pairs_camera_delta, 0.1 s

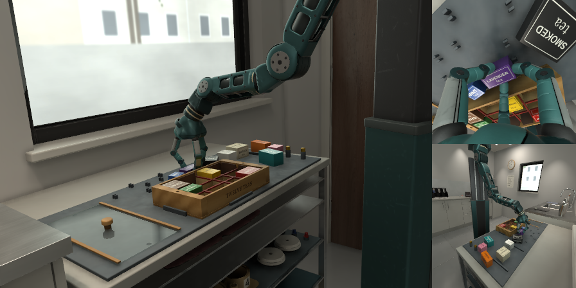R -71 68 1179, 6 97 23, 99 -3 -16, 35, tips 0 -27 152, 21 12 151, -22 13 152. Base. Camera 381, -6 -97 -22

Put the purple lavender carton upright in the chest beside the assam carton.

position x=+0 y=-4 z=-1 grip=-15 thumb thumb_x=+0 thumb_y=+8 thumb_z=-3 index index_x=-11 index_y=-6 index_z=-5 middle middle_x=+12 middle_y=-7 middle_z=-5 | base forward=+0 left=+0 turn_left=+0.0
